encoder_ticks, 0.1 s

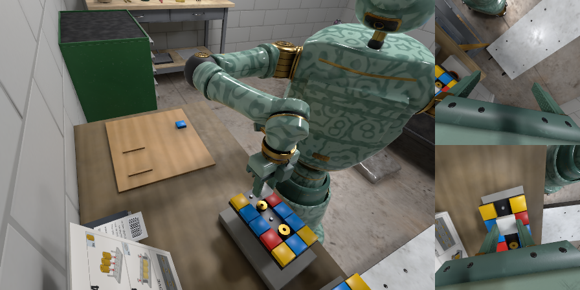R joints 105 37 -88 103 133 -115 49, 494 -153 170, -1 0 -100, -83 56 0, 37. L joints 104 58 -71 94 -145 146 159, 506 355 257, 0 0 -100, 0 100 0, 110. Torso joints 261. Base. Camera 882 -148 625, -70 -25 -67, -40 91 7
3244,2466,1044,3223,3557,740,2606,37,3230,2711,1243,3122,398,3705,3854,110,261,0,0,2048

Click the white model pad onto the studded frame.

3236,2365,1050,3105,3545,743,2575,1,3229,2711,1244,3122,399,3705,3854,110,261,0,0,2048
